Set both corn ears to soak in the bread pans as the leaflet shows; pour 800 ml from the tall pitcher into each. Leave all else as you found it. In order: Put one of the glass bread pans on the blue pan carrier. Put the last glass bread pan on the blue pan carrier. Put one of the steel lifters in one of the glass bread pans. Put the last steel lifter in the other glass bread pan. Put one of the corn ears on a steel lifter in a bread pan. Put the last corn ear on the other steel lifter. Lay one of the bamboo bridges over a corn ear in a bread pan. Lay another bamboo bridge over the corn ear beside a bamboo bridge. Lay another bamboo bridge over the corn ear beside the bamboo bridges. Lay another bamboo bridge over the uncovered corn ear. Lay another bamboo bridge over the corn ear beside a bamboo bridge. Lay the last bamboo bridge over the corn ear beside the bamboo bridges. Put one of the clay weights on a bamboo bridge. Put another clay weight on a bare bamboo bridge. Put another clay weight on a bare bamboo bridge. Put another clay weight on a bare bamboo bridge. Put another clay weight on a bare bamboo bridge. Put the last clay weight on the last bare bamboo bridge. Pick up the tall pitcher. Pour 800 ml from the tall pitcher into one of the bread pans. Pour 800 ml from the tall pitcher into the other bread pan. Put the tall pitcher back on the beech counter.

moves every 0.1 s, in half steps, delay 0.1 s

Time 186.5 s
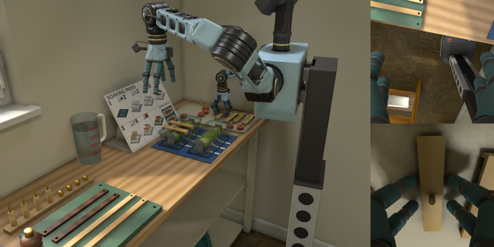C524 R550701731500600500586500449037t519473631i519527631m481527631r481473631e609608700 L477591531500600500539500592112t519566631i519434631m481434631r481566631e530552477

Ri500490500m500490500
Rt500506500i500495500r500505500
Rt500505500i500495500m500496500r500505500
Rt500501499i500501500m500501500r500505500
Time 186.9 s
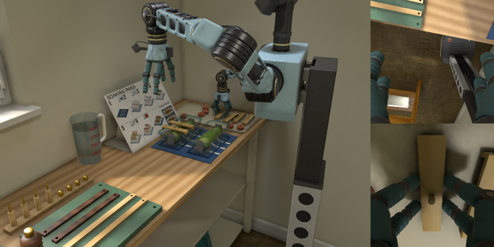C524 R550701731500600500586500449026t519479632i519521631m481520631r481478631e609608700 L477591530500600500539500592112t519566631i519434631m481434631r481566631e530552477

Rt500510496i500484495m500485495r500515495
Rt500520491i500470486m500470486r500528487
Rt500525488i500462478m500462478r500535480
hold
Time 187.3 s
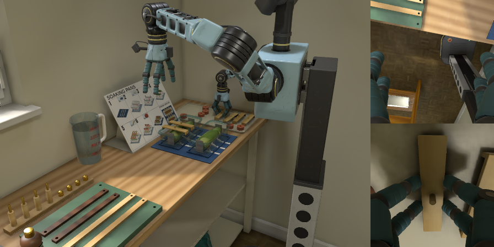C524 R550701731500600500586500449022t519481630i519519631m481519631r481481631e609608700 L477591530500600500539500592112t519566631i519434631m481434631r481566631e530552477

Rt500523489
hold
Rt500524489i500463478m500463478
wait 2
R501474498
R501444498
R499410497500498500500
R497388493500496500500
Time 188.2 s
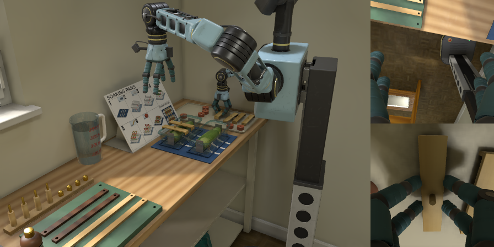C524 R550698731500600500586500449021t519482630i519519631m481519631r481481631e610606700 L477591531500600500539500592112t519566631i519434631m481434631r481566631e530552477

R485386479500484500500
R470398462498470499500
R457426449498460499500
R449452442498456499500
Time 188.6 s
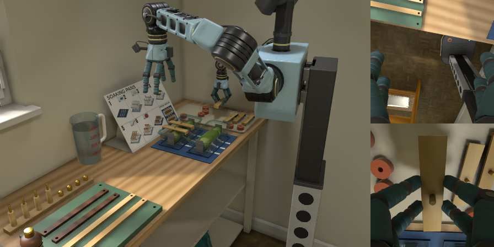C524 R547680728500600501590501456021t519482630i519519631m481519631r481481631e615601700 L477591530500600500539500592112t519566631i519434631m481434631r481566631e530552477

R449474439498454499500
R449486439500452500500
R447494438500452500500
R447496438500452500500
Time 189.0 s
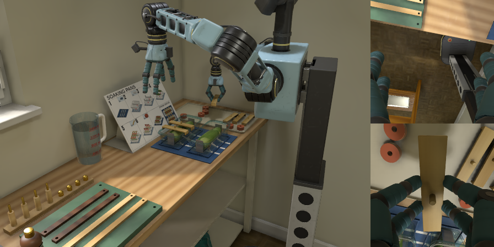C524 R539674718500600500598500481021t519482630i519519631m481519631r481481631e611601701 L476591531500600500539500592112t519566631i519434631m481434631r481566631e530552477

R449498439500452500500t500523490
R450498437499452502500
R450500437499452502500
R450498437499452502500
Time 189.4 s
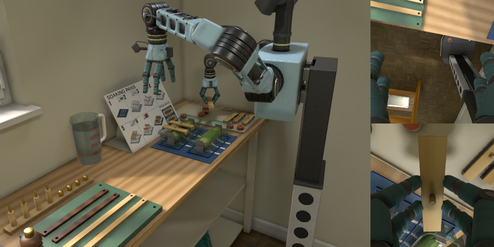C524 R530674708500600500600499509021t519482630i519519631m481519631r481481631e604604701 L477591530500600500539500592112t519566631i519434631m481434631r481566631e530552477

R449498439500452500500
R449498439500452500500e443508492
R447500438500454500500
R449500439499454502500
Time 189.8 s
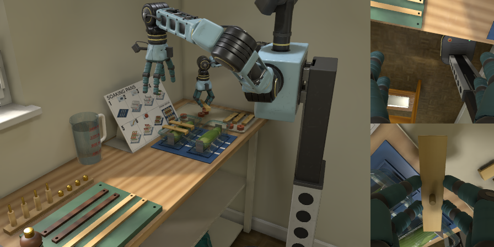C524 R521673698500600500593500536021t519482630i519519631m481519631r481481631e596606700 L477591530500600500539500592112t519566631i519434631m481434631r481566631e530552477

R449498439499452502500
R449498439499452502500
R449500439500452500500
R449502439500452500500
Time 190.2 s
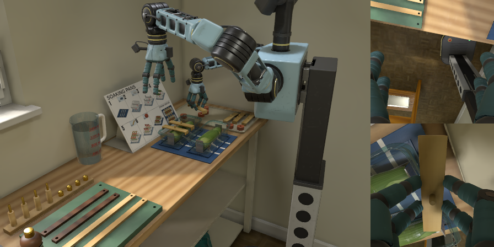C524 R512674688500600500579500561021t519482630i519519631m481519631r481481631e587608698 L477591530500600500539500592112t519566631i519434631m481434631r481566631e530552477

R449506439500452500500
R452510441499456502500
R463524453499466502500
R477534469499478502500
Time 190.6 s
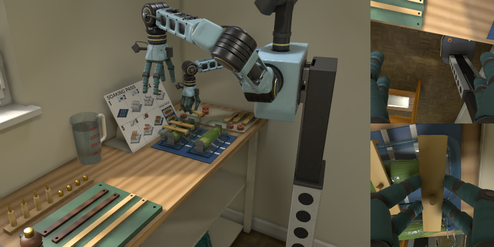C524 R502675678501600500560500580021t519482630i519519631m481519631r481481631e577609694 L476591530500600500539500592112t519566631i519434631m481434631r481566631e530552477

R491530485501488503500
hold
hold
R503500499500500500500
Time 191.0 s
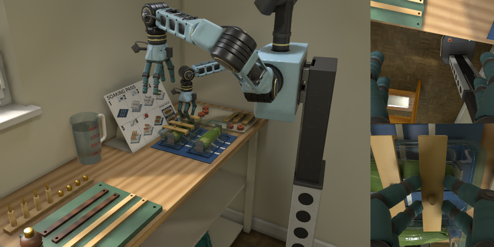C524 R499679674500600500551500586021t519482630i519519631m481519631r481481631e573612691 L476591530500600500539500592112t519566631i519434631m481434631r481566631e530552477

hold
hold
hold
R500510500500498500500
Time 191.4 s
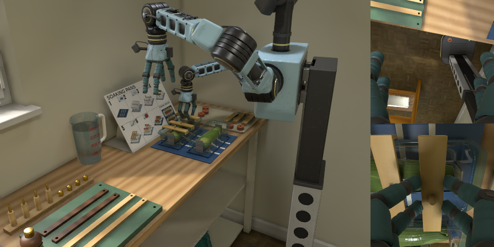C524 R499680674500600500551500586021t519482630i519519631m481519631r481481631e573612691 L477591530500600500539500592112t519566631i519434631m481434631r481566631e530552477

R501522503500496500500t500522491m500463477
R502530501
R502530501
R503522499
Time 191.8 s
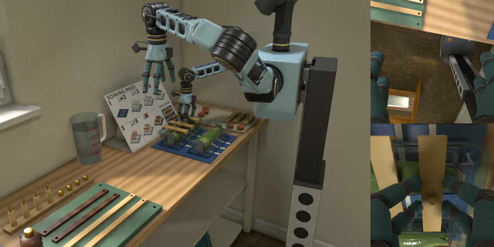C524 R499683674500600500550500587021t519481630i519519631m481518630r481481631e572613690 L477591530500600500539500592112t519566631i519434631m481434631r481566631e530552477

hold
hold
hold
hold
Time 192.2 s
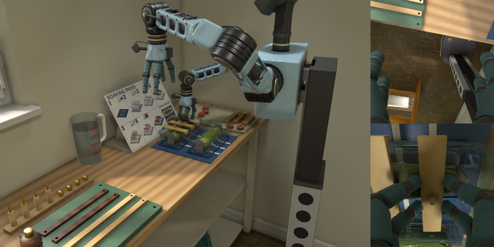C524 R499685674500600500550500587021t519481630i519519630m481518630r481481631e572614690 L476591530500600500539500592112t519566631i519434631m481434631r481566631e530552477

hold
R502500501
R503500502
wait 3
Rt500512496i500480491m500480491r500519492
Rt500501500i500501500m500501500r500501500
Rt500498500i500502500m500502500r500498500
Rt500496500i500504500m500504500r500496500
Rt500494500i500505500m500506500r500494500
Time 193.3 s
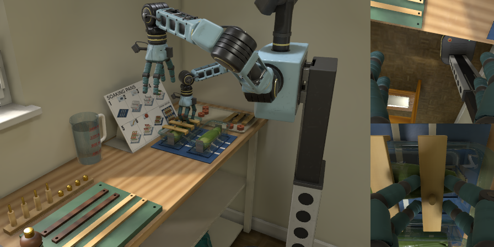C524 R499685674500600500550500587026t519479631i519521631m481521631r481478631e572614690 L477591530500600500539500592112t519566631i519434631m481434631r481566631e530552477

Rt500494500i500506500m500506500r500494500
Rt500496500i500504500r500496500
hold
R503484499
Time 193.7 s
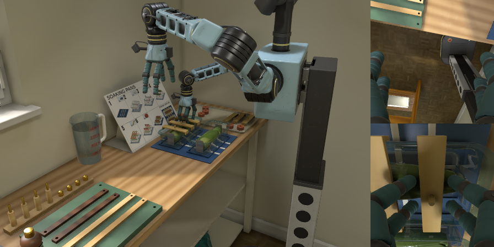C524 R499686674500600500550500587037t519473631i519527631m481527631r481473631e572614690 L476591530500600500539500592112t519566631i519434631m481434631r481566631e530552477

R503460499
R512440508500508500500t500502500i500497500m500497500r500504500
R530436519500522500500t500505499i500491498m500491498r500509498
R549448531500534500500t500502500i500497500m500497500r500504500
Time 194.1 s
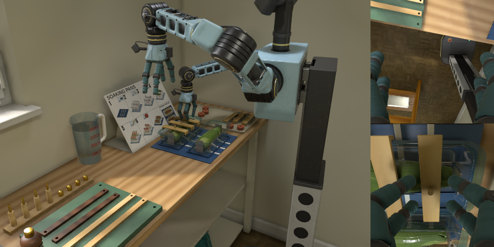C524 R500679675500600500552500586036t519474631i519526631m481526631r481474631e573612691 L476591530500600500539500592112t519566631i519434631m481434631r481566631e530552477

R560468540500544500500t500499501i500502501m500502501r500498501
R565486544500548500500t500499501i500504501m500503501r500497501
R566496545500548500500
R565498544500548500500i500501500
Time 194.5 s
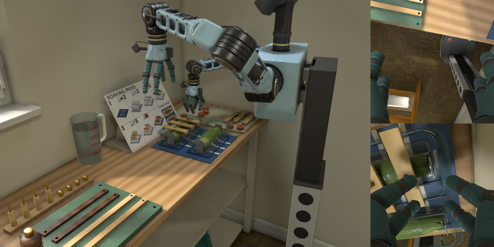C524 R509674681500600500571500570034t519474631i519525631m481525631r481475631e583609696 L477591530500600500539500592112t519566631i519434631m481434631r481566631e530552477

R565500544500548500500i500499500
R566500545498550499500t500501500m500499500r500501500
R567500543498550499500
R567500543498548499500t500503499i500497499m500497499r500504499
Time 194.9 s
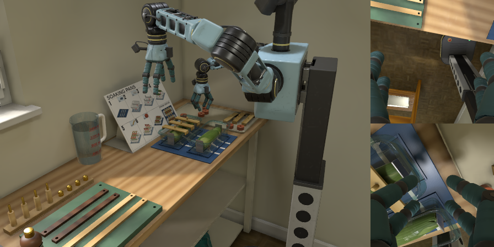C524 R520674689499600500588501547033t519475631i519525631m481524631r481476631e594607699 L477591530500600500539500592112t519566631i519434631m481434631r481566631e530552477

R565500544501548498500t500501500i500499500m500499500r500501500
R565498544501548498500t500502499i500497499m500497499r500504499
R565498544501548498500t500505499i500492498m500493498r500508498
R565500544500548500500t500502500i500498500m500498500r500503500
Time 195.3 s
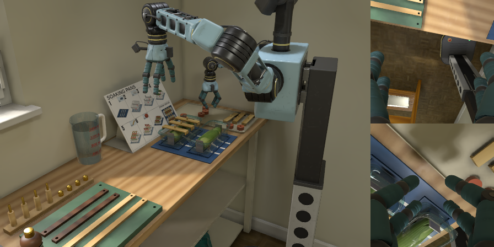C524 R531674696500600500598500520029t519477630i519522630m481522630r481478631e605604701 L477591530500600500539500592112t519566631i519434631m481434631r481566631e530552477

R565500544500548500500t500505499i500493499m500493499r500507498
R566500545500550500500t500498501i500503501m500503501r500496501
R567498543500550500500i500503501m500503501
R566500542500548500500t500498501i500503501m500504501r500496501
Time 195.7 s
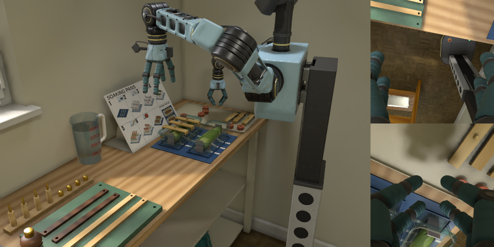C524 R542674704499600500600501492022t519480630i519519630m481519630r481482630e615600700 L477591530500600500539500592112t519566631i519434631m481434631r481566631e530552477

R565502544500548500500r500498501
R565504544500548500500t500502500i500498500m500498500r500503500
R565508544500548500500t500505498i500492498m500492498r500508498
R564524541500546500500t500502500i500498500m500498500r500503500
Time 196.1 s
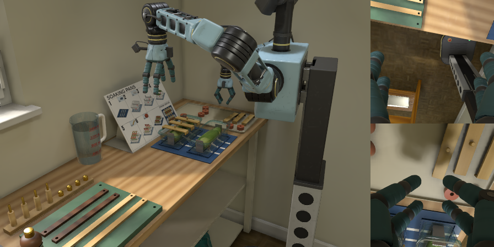C524 R552675712499600500593501464024t519480631i519520631m481520630r481480631e624596699 L477591530500600500539500592112t519566631i519434631m481434631r481566631e530552477

R559546538498544499500t500499501i500501501m500501501r500498501
R546564529501534498500t500498501r500496501
R527572517501520498500
R511562505
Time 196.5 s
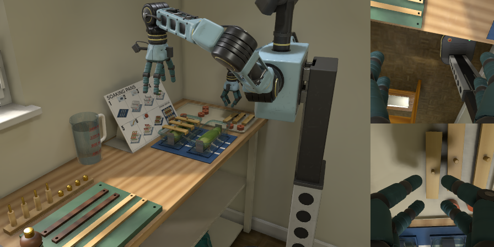C524 R561683718500600500582500443022t519480631i519519631m481519631r481481631e628594697 L477591530500600500539500592112t519566631i519434631m481434631r481566631e530552477

R504538500i500501500
hold
hold
hold
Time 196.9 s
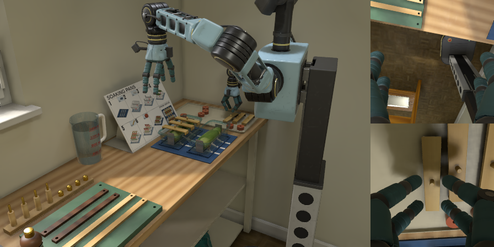C524 R562689718500600500581500442023t519480631i519520631m481520631r481480631e626596698 L477591531500600500539500592112t519566631i519434631m481434631r481566631e530552477

hold
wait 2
R499498497
hold
hold
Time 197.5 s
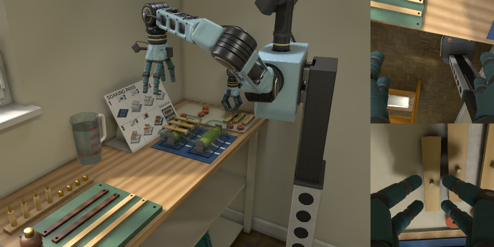C524 R562689718500600500581500442023t519480631i519520631m481520631r481480631e626596698 L477591531500600500539500592112t519566631i519434631m481434631r481566631e530552477

hold
R501516498
R499532497
R501542498
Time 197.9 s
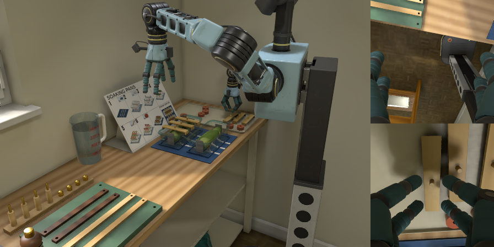C524 R562690718500600500581500442023t519480631i519520631m481520631r481480631e626597698 L477591530500600500539500592112t519566631i519434631m481434631r481566631e530552477

R501540498
R501534498
R500528500
R496518502
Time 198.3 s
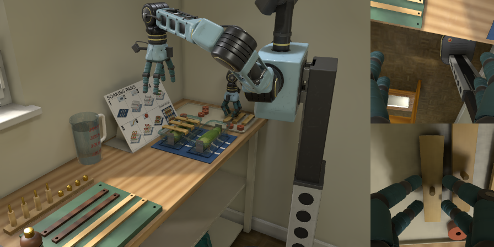C524 R562697718500600500581500442023t519480631i519520631m481520631r481480631e623599699 L477591531500600500539500592112t519566631i519434631m481434631r481566631e530552477

R491508506
R486502508
R486500508t500494500i500506500m500507500r500494500
R486498496t500493500i500509500m500509500r500493500
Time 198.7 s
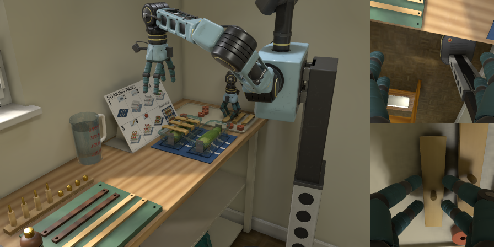C524 R560699719500600500581500442024t519480631i519520631m481520631r481480631e621601699 L477591530500600500539500592112t519566631i519434631m481434631r481566631e530552477

R486496484i500509500m500509500
R490496482i500505500m500504500
Ri500501500m500501500
Ri500499500m500499500
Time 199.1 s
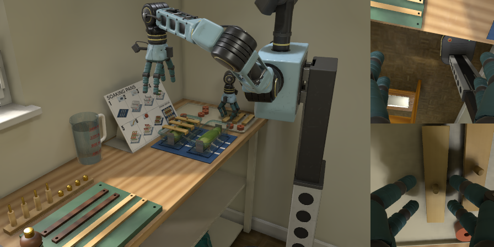C524 R558699717500600500581500442039t519473631i519529631m481528631r481473631e620602699 L477591531500600500539500592112t519566631i519434631m481434631r481566631e530552477

hold
hold
R500504493i500499500
R499508487
R497512482
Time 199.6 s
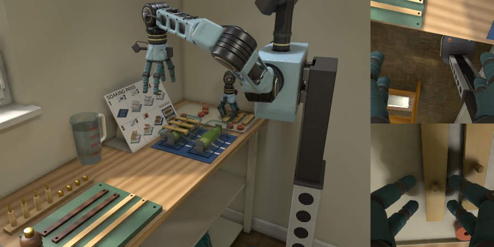C524 R558699717500600500581500442038t519473631i519528631m481528631r481473631e620602699 L477591531500600500539500592112t519566631i519434631m481434631r481566631e530552477

R496512481498498499500
hold
hold
hold
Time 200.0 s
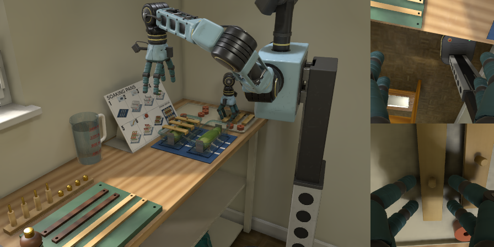C524 R557701714500600499582499442038t519473631i519527631m481528631r481473631e619603699 L477591530500600500539500592112t519566631i519434631m481434631r481566631e530552477

Rt500505500i500495500m500494500r500505500
Rm500489500
Rt500505500i500495500m500495500r500505500
Rt500505500i500495500m500494500r500505500
Rt500505500i500495500r500505500
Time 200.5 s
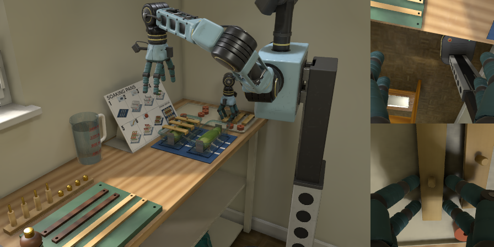C524 R557701714500600499582499442029t519478631i519523631m481521631r481477631e619603699 L477591530500600500539500592112t519566631i519434631m481434631r481566631e530552477

Rt500501500i500498500m500498500r500501500
Rt500510496i500483494m500482493r500516494
Rt500519491i500470485m500469484r500530485
Rt500522489i500467482m500466481r500533482
Rt500520491i500468484m500468483r500532484
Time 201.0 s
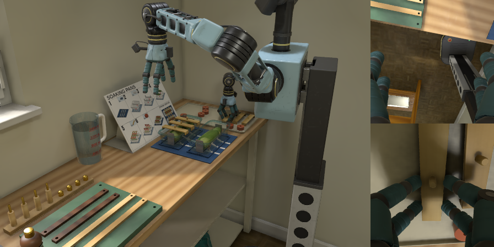C524 R557701714500600499582499442022t519482630i519519631m481518631r481480631e619603699 L477591530500600500539500592112t519566631i519434631m481434631r481566631e530552477

Rt500521491i500467482m500466481r500533483
Rt500523489i500464479m500464478r500535480
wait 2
R501474498r500536480
R500444496m500463478
R500410488502498501500
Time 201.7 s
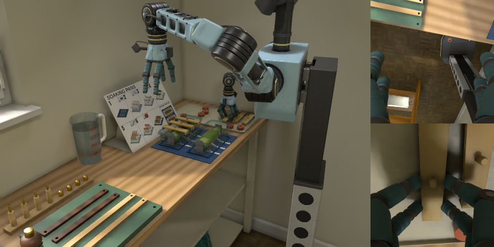C524 R557700714500600499582499442021t519482630i519519631m481518631r481481630e619603699 L477591531500600500539500592112t519566631i519434631m481434631r481566631e530552477

R502392478500492500500
R499400450500478500500
R497422422500466500500
R496454402500456500500
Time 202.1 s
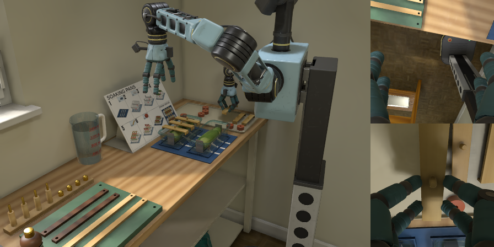C524 R557684711500600500584500446021t519482630i519519631m481518631r481481630e625597698 L477591530500600500539500592112t519566631i519434631m481434631r481566631e530552477

R494476394500452500500
R493492391498452499500
R491496392498452499500
R486498396498452499500
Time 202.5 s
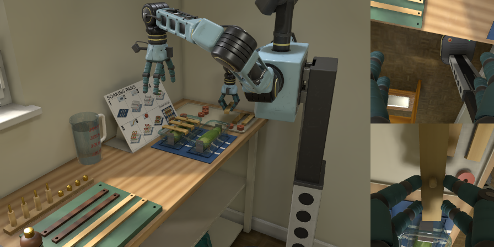C524 R555679694500600501595500470021t519482630i519519631m481518631r481481630e626595698 L477591530500600500539500592112t519566631i519434631m481434631r481566631e530552478

R482500398500450500500
R478500401500450500500e453528510
R474500403499452502500e444526510
R470498405499452502500e434528508
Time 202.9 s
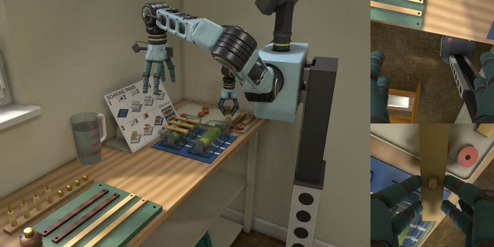C524 R552679677500600501600500498021t519482630i519519631m481518631r481481630e621599699 L477591530500600500539500592112t519566631i519434631m481434631r481566631e530552477

R469500407498452499500e430538505
R468500409500452500500e423540501
R465500409500452500500
R462498411500452500500
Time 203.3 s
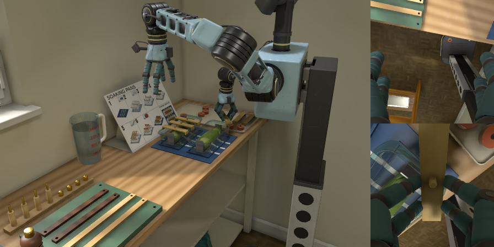C524 R547679661500600501597500526021t519482630i519519631m481518631r481481630e610605700 L477591530500600500539500592112t519566631i519434631m481434631r481566631e530552477

R460498413500452500500
R456498417499452502500
R453500418499452502500
R449500420499452502500
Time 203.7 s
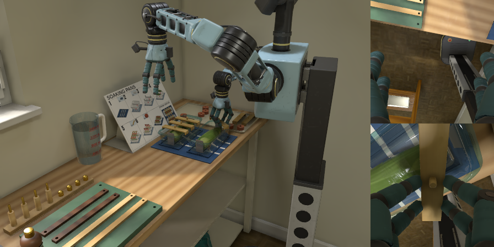C524 R540679647500600501586499552021t519482630i519519631m481518631r481481630e595612698 L477591530500600500539500592112t519566631i519434631m481434631r481566631e530552477

R447500423500452500500
R443498426500452500500t499522490
R442500430500454500500
R450502440499460502500
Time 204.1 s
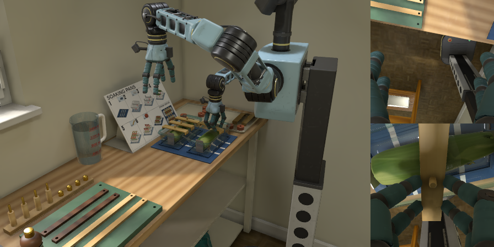C524 R530679634500600501568499574021t519482630i519519631m481518631r481481630e579616692 L476591530500600500539500592112t519566631i519434631m481434631r481566631e530552477

R462504455499468502500
R479504473
hold
hold
